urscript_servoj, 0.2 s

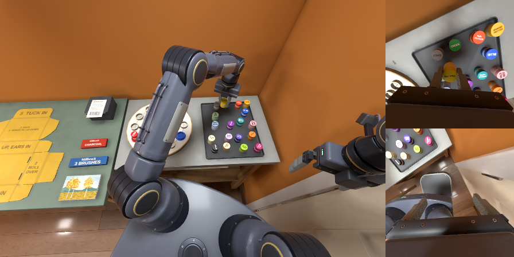R joints -20 -16 -2 120 -20 83 21, 261 -230 313, 0 0 -100, 0 -100 0, 110. L joints -19 61 -12 62 -10 62 16, 604 84 101, 0 0 -100, -3 -100 0, 31. Torso joints 530. Base. Head 22 58. Camera 36 24 729, 49 20 -85, 38 -93 0
servoj([-0.3404, -0.2819, -0.0299, 2.0952, -0.3421, 1.4476, 0.3751]) # right
rq_move(0) # right
servoj([-0.3247, 1.0583, -0.2028, 1.0865, -0.1825, 1.0883, 0.2756]) # left
rq_move(184) # left
set_torso([0.530])
set_base([0.000, 0.000, 0.0000])
set_head([0.3862, 1.0145])

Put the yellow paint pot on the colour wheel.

servoj([-0.2691, 0.9618, -0.2200, 1.2012, -0.1896, 1.0469, 0.2388]) # left
rq_move(207) # left
set_base([0.000, 0.000, -0.0003])
set_head([0.3851, 1.0142])
